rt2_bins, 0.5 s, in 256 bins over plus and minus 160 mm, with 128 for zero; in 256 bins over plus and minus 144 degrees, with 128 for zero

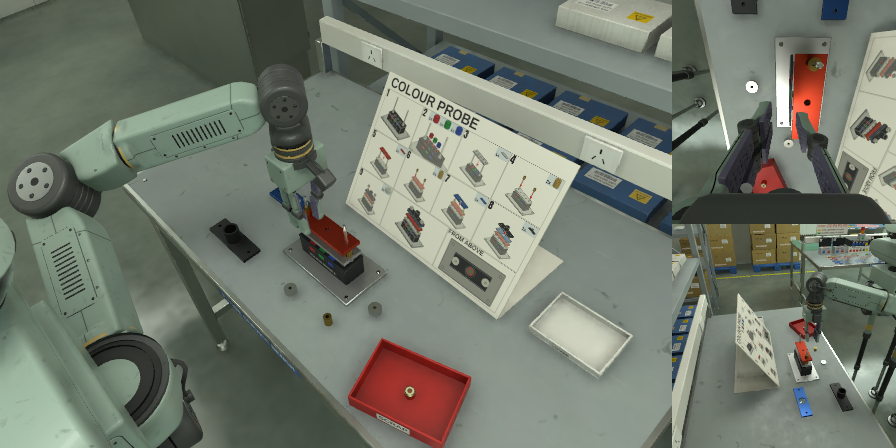R 621 153 168, 0 1 -100, 100 -2 0, 28. Base. Camera 267 -413 820, 41 56 -72, 73 -67 -11

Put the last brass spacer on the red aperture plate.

0 92 74 73 128 128 128 196 128 128 128
